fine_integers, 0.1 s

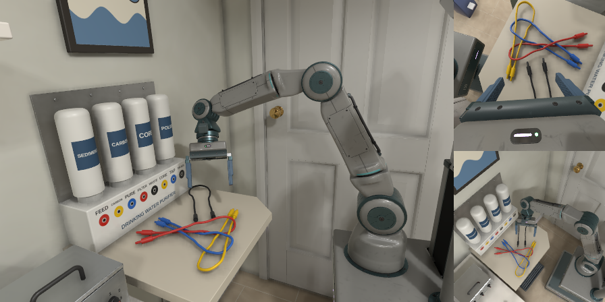R 527 78 97, -18 46 -87, 93 37 1, 110. Base. Camera 215 768 424, 33 -90 -29, -94 -33 -6
52710,7849,9659,-15073,-22233,-4074,11000,0,0,0

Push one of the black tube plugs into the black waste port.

52714,7855,7549,-15077,-22237,-4073,11000,2,0,-1
